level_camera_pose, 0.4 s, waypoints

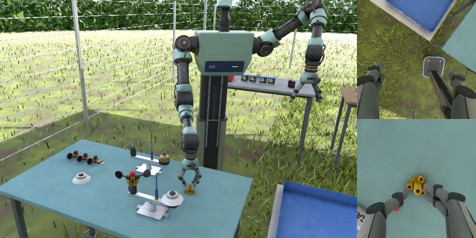R 70 831 1244, 0 100 0, 95 0 30, 29, tips 0 -24 146, 12 22 146, -12 23 147. L 661 434 1420, 0 100 0, -99 0 -10, 126, tips 0 75 145, 12 -74 147, -12 -74 147. Base. Camera 885, 1 36 93, 100 -2 0
R518708561500600500595500530029t500500500i500500500m500500500 L665608605500600500401500490126t500500500i500500500m500500500 B500500500

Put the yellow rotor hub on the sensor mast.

R518711561500600500595500530015t500508500i500492500m500492500
